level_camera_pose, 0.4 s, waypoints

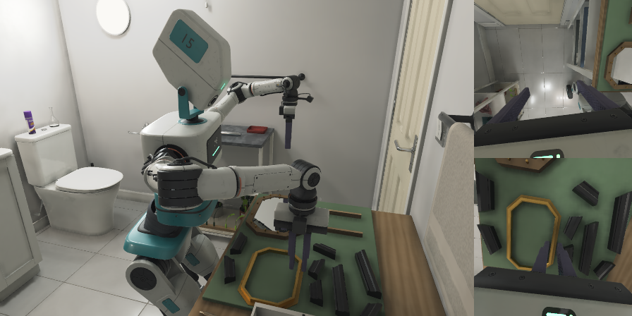R 155 572 704, 0 100 0, 96 0 -29, 20. L 226 460 1401, 0 100 -1, -18 -1 -98, 124. Base. Camera 642, 0 36 93, 100 1 0
R539643426500600500596500471020 L556615600500600499482499402124 B500500500

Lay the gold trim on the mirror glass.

R538652426500600500595500470020 L556615600500600500483500402124
